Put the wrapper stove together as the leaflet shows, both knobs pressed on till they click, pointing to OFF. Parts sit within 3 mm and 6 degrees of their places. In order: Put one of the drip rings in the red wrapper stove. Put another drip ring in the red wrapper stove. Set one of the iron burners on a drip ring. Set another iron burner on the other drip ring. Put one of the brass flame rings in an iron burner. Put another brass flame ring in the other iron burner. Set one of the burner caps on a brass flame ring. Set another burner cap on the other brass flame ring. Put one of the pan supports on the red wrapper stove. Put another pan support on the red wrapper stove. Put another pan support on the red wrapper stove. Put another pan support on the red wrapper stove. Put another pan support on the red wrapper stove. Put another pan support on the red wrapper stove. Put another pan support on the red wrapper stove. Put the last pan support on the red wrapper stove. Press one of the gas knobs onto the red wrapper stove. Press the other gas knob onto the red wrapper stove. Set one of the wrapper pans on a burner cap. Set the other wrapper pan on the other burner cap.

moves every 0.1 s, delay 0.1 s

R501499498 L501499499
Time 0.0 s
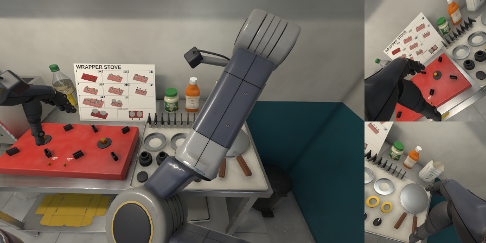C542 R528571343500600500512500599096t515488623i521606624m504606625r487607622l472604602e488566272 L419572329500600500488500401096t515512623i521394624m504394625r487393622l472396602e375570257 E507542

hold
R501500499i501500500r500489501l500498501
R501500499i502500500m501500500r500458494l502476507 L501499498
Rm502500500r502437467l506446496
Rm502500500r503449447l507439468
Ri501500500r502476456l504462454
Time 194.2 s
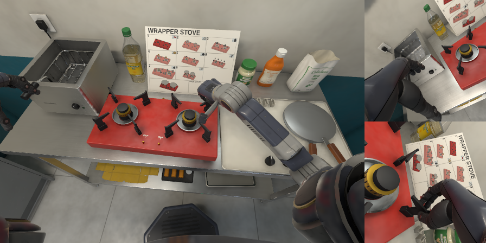C557 R526634363523592532436489576013t515532624i523561626m506560625r490541561l478540555e589614281 L393588318500600500493500400096t515512623i521394624m504394625r487393622l472396602e375581230 E493557

R500476499r500500502e503490514
R500479499r500500502e503491512
R500485499r500500502l501500502e502493509
R501492499r500500502
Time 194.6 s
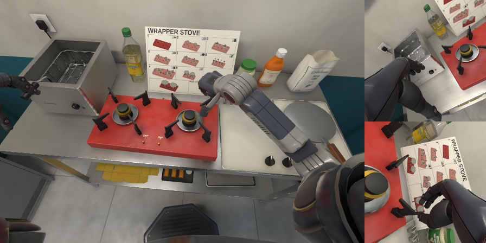C557 R526625363523592532436489576013t515533624i524561625m506561625r490541563l478539558e590610286 L393588318500600500493500400096t515512623i521394624m504394625r487393622l472396602e375581230 E493557

hold
Rr500499501
hold
B499499499
B494492489
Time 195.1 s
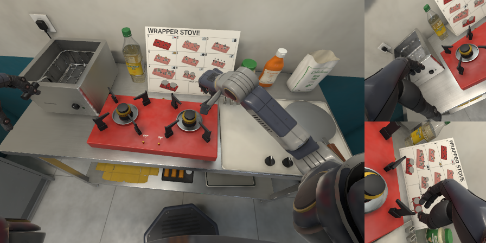C557 R526622363523592532436489576013t515533624i524561625m506561625r490540566l479539560e590609287 L393588318500600500493500400096t515512623i521394624m504394625r487393622l472396602e375581230 E493557

R502499498 B485481473
B477470458
B472464450
B472464451
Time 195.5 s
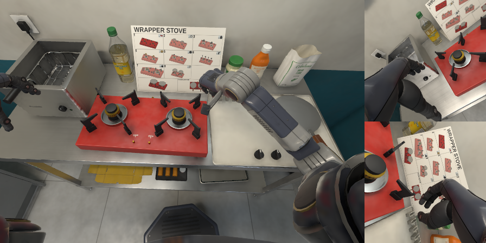C558 R528622362523592532436490576013t515533624i524561625m506561625r490540566l479539560e594609285 L395589317501600500493500400096t515512623i521394624m504394625r487393622l472396602e379581229 E493557

B478472461
B488484478
hold
hold
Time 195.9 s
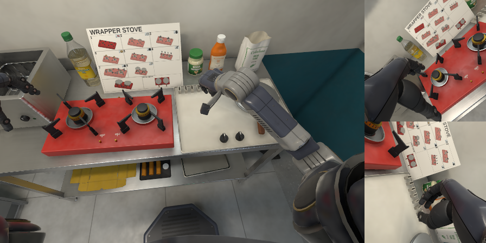C557 R525622364521592533436488576013t515533624i524561625m506561625r490540566l479539560e586609289 L392587318499600500492500400096t515512623i521394624m504394625r487393622l472396602e371581232 E493557

hold
R503500500
hold
hold
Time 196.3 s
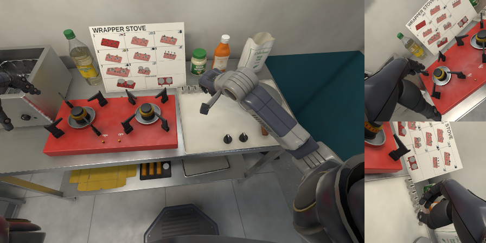C558 R527622363523592532436490576013t515533624i524561625m506561625r490540566l479539560e593609286 L394589318501600499492500400096t515512623i521394624m504394625r487393622l472396602e378581229 E493557

hold
hold
hold
hold
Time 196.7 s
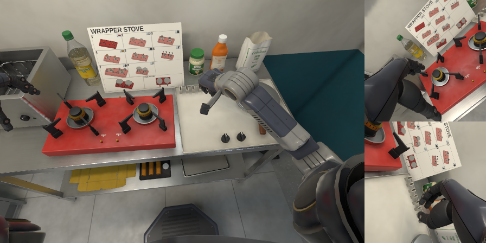C557 R526622363522592532436489576013t515533624i524561625m506561625r490540566l479539560e589609287 L393588318500600500493500400096t515512623i521394624m504394625r487393622l472396602e374581231 E493557

hold
Li501500500r500508501l500501501
Li502500500m501500500r500538496l502520507
Li502500500m502500500r502563471l505552498
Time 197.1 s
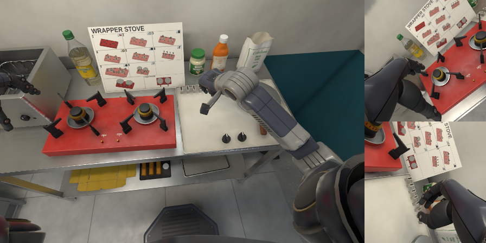C557 R526622363523592532436489576013t515533624i524561625m506561625r490540566l479539560e591609287 L393588318500600500492500400096t515512623i521394624m504394625r487393622l472396602e376581230 E493557

Lr502554450l507563471
Lr502527451l505542452
Lr501505472
Ll500500484
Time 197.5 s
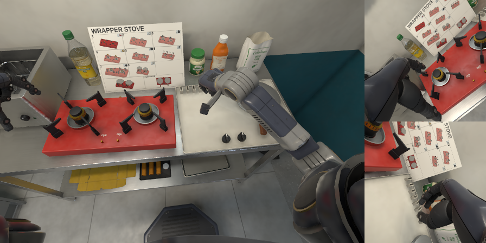C557 R526622363523592532436489576013t515533624i524561625m506561625r490540566l479539560e590609287 L393588318500600500493500400096t515512623i523394624m506394625r489459584l478457589e375581230 E493557

Ll501500498
R506500497499498501500t500495500i500505500m500506500 L507501499500501500500t500492501i501511501m500508500r500500499l501499497
R516501495498494501500 L516505500500504500500t500488501i501515501m500512500
R529503492496489502500 L530511502500508500500t500488501i500513500m500512500
